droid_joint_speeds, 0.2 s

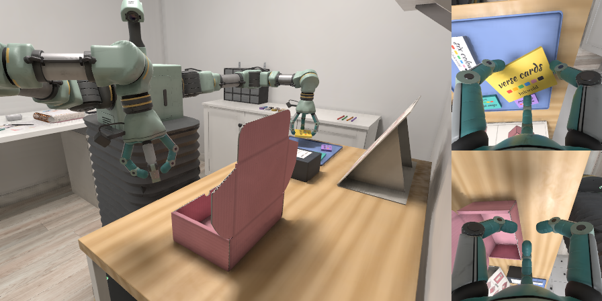R joints 111 52 -101 115 -110 98 61, 464 -235 143, 13 9 -99, -87 48 -7, 35, tips 0 -25 133, 22 13 133, -22 13 133. L joints 101 84 -99 80 -126 112 80, 385 627 66, -1 0 -100, -51 86 0, 82, tips 0 50 146, 43 -23 146, -42 -23 146. Torso joints 262. Base. Camera 941 -528 396, -64 70 -33, 74 68 1

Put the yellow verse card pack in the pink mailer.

[0.00, 0.01, 0.00, 0.00, 0.00, 0.00, -0.01, 0.76, 0.000, 0.000, 0.000, 0.000, 0.000, 0.000, 0.000, 0.000, 0.000, 0.09, -0.08, 0.08, 0.43, -0.10, 0.25, 0.25, 0.52, 0.000, 0.000, 0.000, 0.000, 0.000, 0.000, 0.000, 0.000, 0.000, 0.000, 0.000, 0.000, 0.00]
